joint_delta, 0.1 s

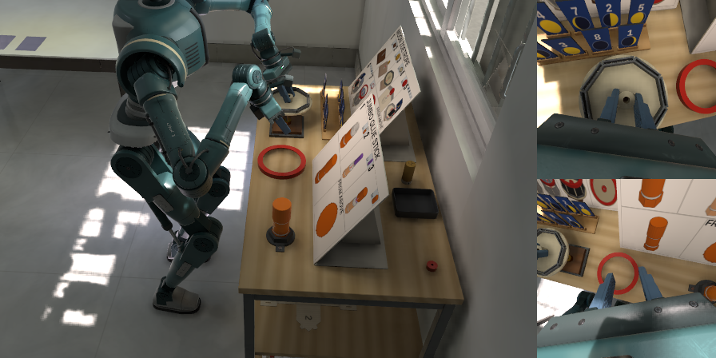R joints 41 54 -34 139 -119 95 38, 399 -188 191, 46 21 -86, 42 -91 0, 42. L joints 71 43 -86 129 -132 80 64, 413 96 103, 43 -15 -89, -37 -93 -2, 26. Torso joints 388. Base. Camera 413 -1415 1087, -3 74 -67, 100 6 2

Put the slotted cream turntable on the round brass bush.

L502428497471490528531495 B500500500
